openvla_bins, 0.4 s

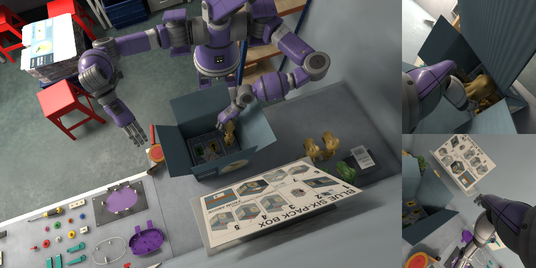R -255 -24 863, 9 49 86, 62 65 -44, 96, tips 15 -36 106, 21 130 107, 4 130 109, -13 131 104. L 134 -47 1155, 20 52 83, 93 -36 0, 46, tips 16 -12 124, 20 -71 126, 4 -76 125, -12 -69 122. Base. Camera 2097, -8 -34 -94

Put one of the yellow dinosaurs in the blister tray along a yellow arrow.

128 128 128 128 128 128 255 128 128 128 128 128 128 128 128 128 128 128 128 129 129 132 125 128 128 85 128 128 128 128 128 128 128 128 128 128 128 128 128 128 128
